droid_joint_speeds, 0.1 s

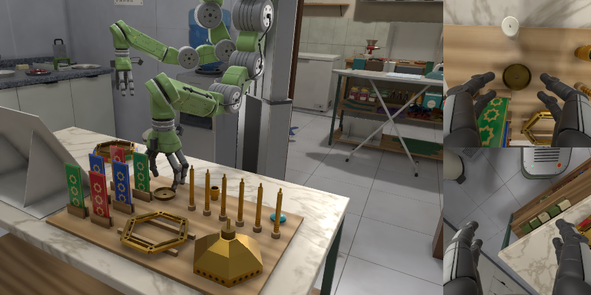R joints 13 -28 94 51 111 159 7, 451 -284 1001, 0 0 -100, 0 100 0, 126, tips 18 -74 147, 18 74 147, -18 74 147, -18 -74 147. L joints 31 8 36 67 125 142 40, 478 436 885, 0 0 -100, -59 81 0, 76, tips 18 46 147, 18 -46 147, -18 -46 147, -18 46 147. Torso joints 747. Base. Camera 716 1288 1315, -41 -84 -35, -90 43 3

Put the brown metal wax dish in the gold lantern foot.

[0.00, 0.00, 0.00, 0.00, 0.00, 0.00, 0.00, 0.00, 0.000, 0.000, 0.000, 0.000, 0.000, 0.000, 0.000, 0.000, 0.000, 0.000, 0.000, 0.000, -0.01, 0.09, -0.24, 0.01, 0.20, -0.27, 0.22, 0.40, 0.000, 0.000, 0.000, 0.000, 0.000, 0.000, 0.000, 0.000, 0.000, 0.000, 0.000, 0.000, 0.000, 0.000, 0.000, 0.00]
